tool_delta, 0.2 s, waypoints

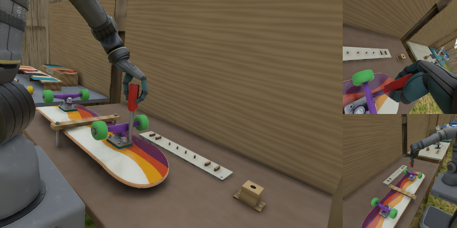R -99 141 615, -1 100 0, 97 1 -24, 23, tips 12 22 104, 17 56 105, 3 58 105. Base. Camera 377, 4 28 96, 99 -14 0

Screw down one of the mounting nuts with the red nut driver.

R499500503499501560485t501515496i500491497m500495498 B500500500
